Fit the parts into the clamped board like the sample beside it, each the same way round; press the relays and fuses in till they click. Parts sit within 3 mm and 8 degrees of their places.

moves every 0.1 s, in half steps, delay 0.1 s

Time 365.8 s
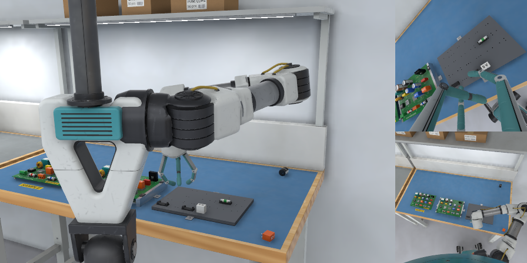C514 R487618556507587548506548412058t500553654i523513700m477513699e565534521

R618516424486458500500
R617516426487456501500
R620516425488456499500
R620516425490454500500
R620516425492454502500
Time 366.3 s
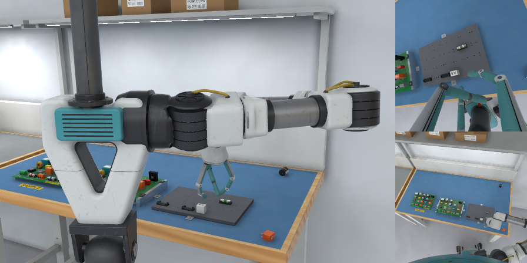C514 R512622540493592539533539414058t500553654i523513700m477513699e590542471

R619516427493454503500e473550255
R619516427495456504500
R618516428495456504500
R615518429498456503500e446522360
R603514435498460503500e454516398
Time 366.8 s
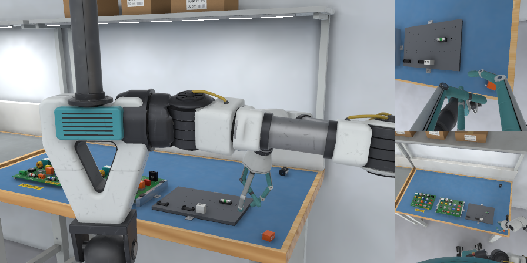C514 R537626524479593530558536427058t500553654i523513700m477513699e587551424

R586514446499466504500e464514426
R563518458501474503500
R544524472499482502500
R523520484500490500500
R510510492
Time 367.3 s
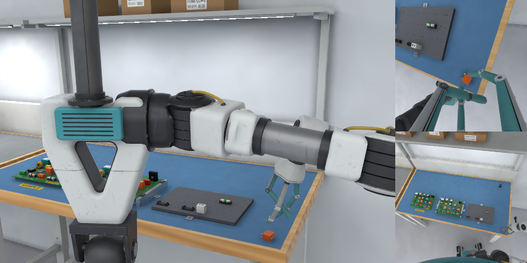C514 R552630514471593525571538440058t500553654i523513700m477513699e580553408

hold
hold
hold
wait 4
R498498503
hold
